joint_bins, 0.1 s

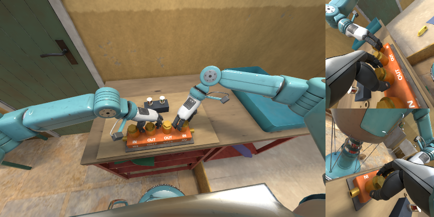R joints 85 47 -87 106 113 -70 -69, 399 -138 112, 0 0 -100, -51 86 -1, 48, tips 15 15 124, 24 78 125, 6 78 125. L joints 78 35 -82 120 66 -58 9, 398 13 111, 2 0 -100, -25 97 0, 49, tips 16 -15 125, 24 -78 125, 7 -78 125. Torso joints 268. Base. Head -8 51. Camera 159 -10 536, 62 -8 -78, -13 -99 0

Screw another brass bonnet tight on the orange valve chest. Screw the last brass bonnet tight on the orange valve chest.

130 115 127 116 131 106 99 125 129 130 128 128 127 128 128 128 128 120 121 132 137 100 100 173 125 128 126 128 128 129 128 128 128 128 128 128 128 128 128 128
